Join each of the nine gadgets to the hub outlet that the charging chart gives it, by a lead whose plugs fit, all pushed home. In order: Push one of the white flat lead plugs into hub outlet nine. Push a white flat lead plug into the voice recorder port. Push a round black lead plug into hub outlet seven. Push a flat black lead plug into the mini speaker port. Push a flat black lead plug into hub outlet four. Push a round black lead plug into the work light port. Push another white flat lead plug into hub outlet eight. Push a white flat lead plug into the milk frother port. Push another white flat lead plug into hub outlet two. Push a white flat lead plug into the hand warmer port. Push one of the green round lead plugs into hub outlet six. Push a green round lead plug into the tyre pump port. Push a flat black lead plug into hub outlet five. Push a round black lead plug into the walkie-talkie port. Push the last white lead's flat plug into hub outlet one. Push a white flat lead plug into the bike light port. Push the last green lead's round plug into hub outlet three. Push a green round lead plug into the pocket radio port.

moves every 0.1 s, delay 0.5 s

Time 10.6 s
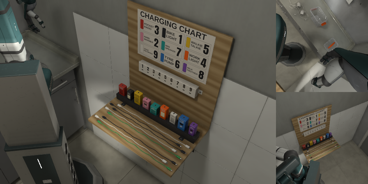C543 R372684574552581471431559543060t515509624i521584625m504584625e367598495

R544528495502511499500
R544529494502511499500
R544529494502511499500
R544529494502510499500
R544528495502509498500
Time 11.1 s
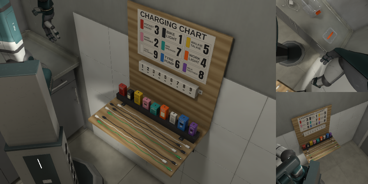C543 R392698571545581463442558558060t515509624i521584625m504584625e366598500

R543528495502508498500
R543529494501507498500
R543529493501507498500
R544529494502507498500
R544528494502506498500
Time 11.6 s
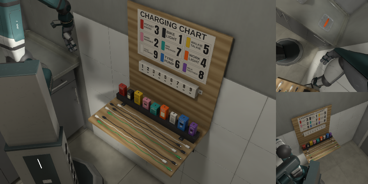C543 R414713568538582457456557569060t515509624i521584625m504584625e373598512

R543529494501505498500
R543529494501504498500
R543529494501504497500
R543529494501504497500
R542529494501503497500
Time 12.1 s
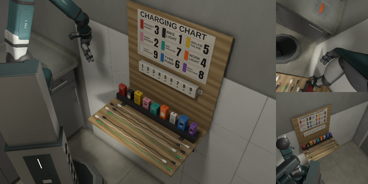C543 R436729565534582453468557576060t515509624i521584625m504584625e388603525

R542528494501503497500
R541528494
R534523496500501498500
R524517497501501498500
R513508498
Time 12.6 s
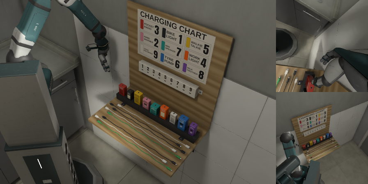C543 R458744562532581451476557579060t515509624i521584625m504584625e407614533

hold
R501500500
R500500500500500500500
hold
hold
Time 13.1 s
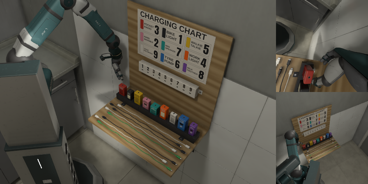C543 R475756559533581451481557580060t515509624i521584625m504584625e421626536

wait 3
R505504497499498500500
R511508492498496500500
R518513486497494501500
R523516483497492501500
R524518481497491501500
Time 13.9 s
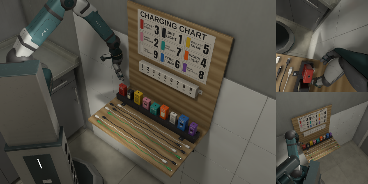C543 R476756559533581451481557580060t515509624i521584625m504584625e422626536

R524518481497490501500
R523519482497491501500
R521519484498492501500
R514519489498495501500
R508519494499497500500
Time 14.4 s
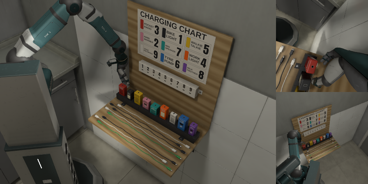C543 R484762553537579451472559575060t515509624i521584625m504584625e428632535

R502517499500499500500
R497514501
R494508505
R491503508
R489501509
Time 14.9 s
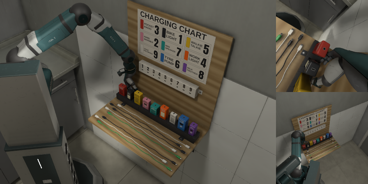C543 R495772545541578453461562568061t515509624i521584625m504584625e437642532

R489501508
R489500508m500502500
R489500509m500503500
R489500509500500500500
R490500509m500503500
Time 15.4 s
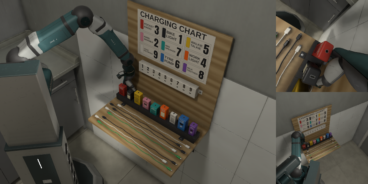C543 R492777548542578454460561568060t515509624i521584625m504583625e438646533

R490501509m500503501
R489501509500500500500m500503501
R489501509
R489501509m501504500
R490501508500500500500
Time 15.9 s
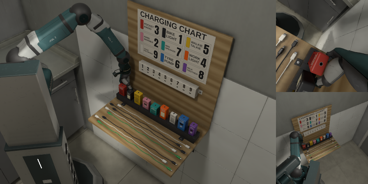C543 R487777552542579454460561569060t515509624i521584626m504583625e436645536

R491502508m501505500
R492503508
R493504507m500506501
R495505505500500500500m500499500
R496506505m499497500
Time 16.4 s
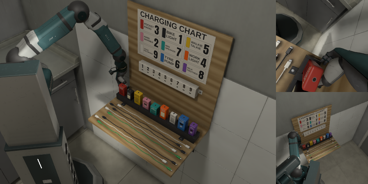C543 R481777557542579455460561569060t515509624i521584626m504583625e433643540

R497507505
R497507505
R497508504m500499500
R498509503
R498510503t501508501
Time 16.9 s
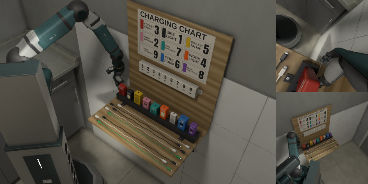C543 R477779561541579455460560569062t515509624i521584626m505587625e432644542

R498513503t501511501
R498515504t501515501
R499517503t502519501
R499518503t502523501
R499519503t503527500
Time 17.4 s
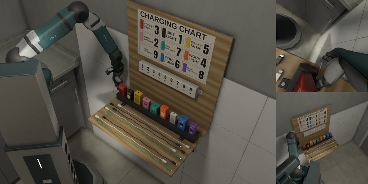C543 R476782563542579455460560569069t514500624i521584625m504585626e432646544

Rt503530500
R499518503t504534499
Rt504536498
R498518505499500502500t505538497
Rt505539497
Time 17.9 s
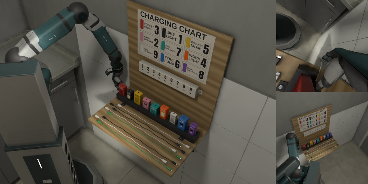C543 R476783563542579456460560569076t513494623i521584625m504585626e432648545

R497520507t506538496
Rt505538496
R496519506t505539495
R498510504500500501500t505540495
R499503503500500500500t506541495
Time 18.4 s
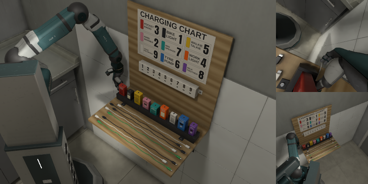C543 R477783563543579456461560569073t513497624i521584625m504585626e433648545

R498504505t506538494
Rt505534494
hold
R494508508
Rt504532495
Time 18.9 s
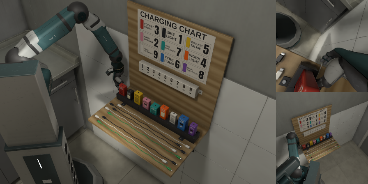C543 R478781561543579456461560570064t514505624i521585625m504585626e433646544

hold
Rt504531496
Rt504530496
R497508504
Rt505528497
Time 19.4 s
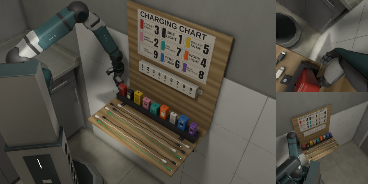C543 R478781562543579456461560570061t515509624i521585625m504585626e432645543

Rt505528497
Rt506527497
Rt506526497
R498507503499498501500
R499505503499496501500t506525498
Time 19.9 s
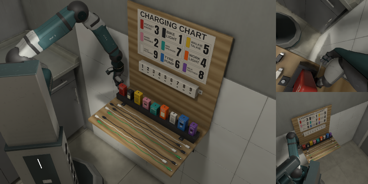C543 R477781562543579456460560569061t513509624i521585625m504585626e432645544

R501503502498494502500
R502501502498493502500
R501503503498493502500t502521498
R499507505498495502500t500518498
R498508506499497501500t499499500
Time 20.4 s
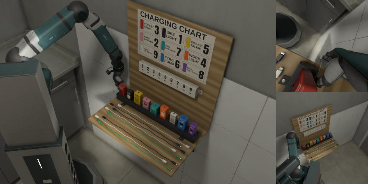C543 R477781562544579457459560568060t515510624i521585625m504585626e432645544

R496507504t497483501
R496507503t497480501
R498508504t497485500
R499509503
R499509502
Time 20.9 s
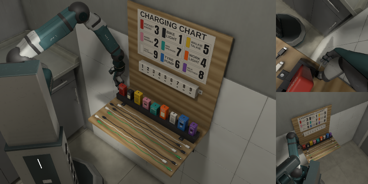C543 R478782564545579459450561561039t519531623i521585625m504585626e432647544

R499507502
R499506502
hold
hold
hold
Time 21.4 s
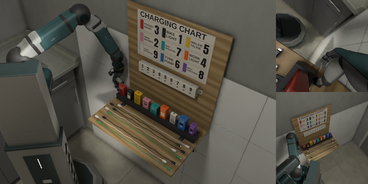C543 R477786565546579459450561561060t515510624i521585625m504585626e433650546

hold
hold
Rm500489500
Rm500488500
hold
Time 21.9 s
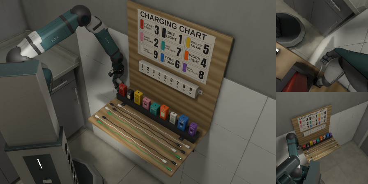C543 R477788566546579459450561561060t515510624i521585625m504585626e433652547

hold
hold
hold
hold
hold
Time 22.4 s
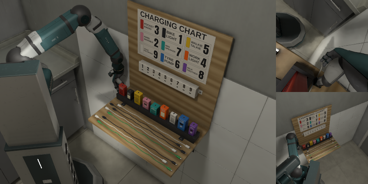C543 R477788566546579459450561561056t515509624i521585625m504574626e433652547

hold
R500498500
R500495500
R500491500
R500489500
R500488500
R500487500
R500487500
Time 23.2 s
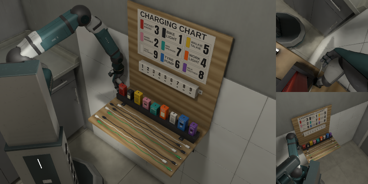C543 R477787566546579459450561561055t515509624i521585625m504573625e433652547

R500487500
R497485500500500500500
R493482500
R486481501
R481480502
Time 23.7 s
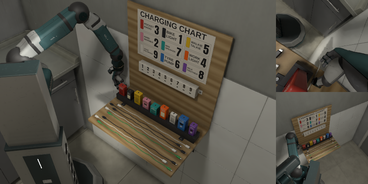C543 R477782566546579459450561561055t515509624i521585625m504573625e432647546

R482484502
R487489501
R494494500
R498498500
hold
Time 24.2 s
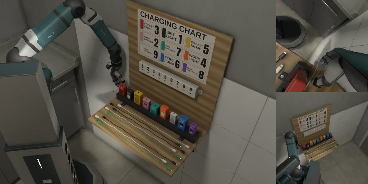C543 R474773566546579459450561561055t515509624i521585625m504573625e428639545

hold
Rt500499500i500501500
Rt500495501i498506501m500490495
Rt500487501i496514500m501475477
Rt500482499i495515499m502474462
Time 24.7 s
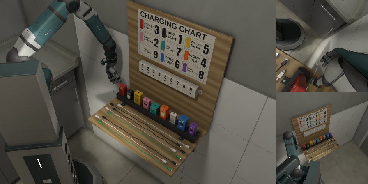C543 R468768566546579460450561561055t515509624i521585625m504573625e423634544

Rt500485498i496514497m502485462
Ri498508498m501495476
Rm500498490
Rm500499494
Rm500500495
R499502501501504499500t501516501i500488502
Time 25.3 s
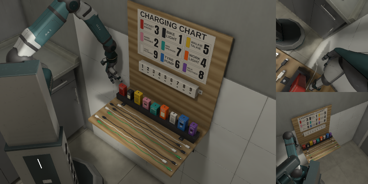C543 R468768566546579459450561561064t515494624i517600625m505546594e423634544

R498506502503510498500
R497510502506518496500t500514501i499487501
R496514503509526494500t500512500i500489500
R495516504511531494500t500514500i500490500
R496516504513531495500t500512500i500490500
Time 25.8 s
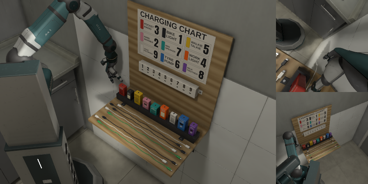C543 R468768566546579459450561562071t515489623i515605624m506544575e423634544

R496516503514531496500t500511500i500489500
R496515502515531496500t500509500i500489500
R497513501516531497500t500508500i500488500
R498512500516531498500t500507498i501490498m500500499
R498512499517530499500t500502500i500495500m500500501
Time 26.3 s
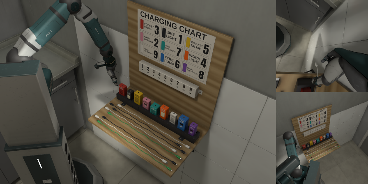C543 R466774568533582454486553584036t515514625i515584626m506544574e424636545

R498511498518529499500t501509498i501489498m500500499
R499509498517526499500t502520494i503479493m500500497
R499508498514520499500t500503499i500496499m501500500
R499505499509512500500t499492502i498510502m500500502
R500502500504505500500m500500502
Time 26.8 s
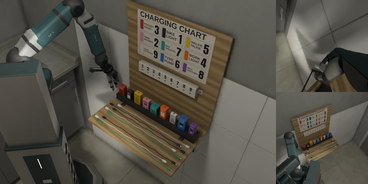C543 R464782569513593465540527587014t515527624i516568625m506544573e427640546

R500500500
hold
hold
R501505504500498498500
R503510509501497496500
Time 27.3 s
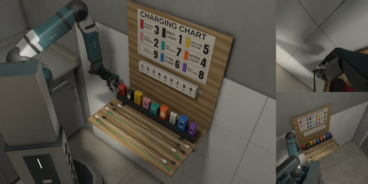C543 R463786569505599485570507571008t516531623i516563624m506543574e431645545

R504515514502496495500
R506518516502495493500
R508517509501495494500
R510513501500498496500
R511509495499499497500
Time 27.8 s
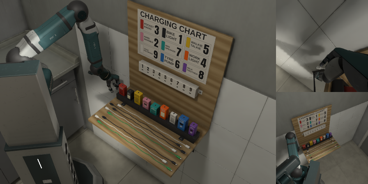C543 R463788570507599486569505572014t515527624i515567625m506544574e431646546

R510507492499500498500
R505505491499500499500
R501503492
R498501493499500500500
R498500495
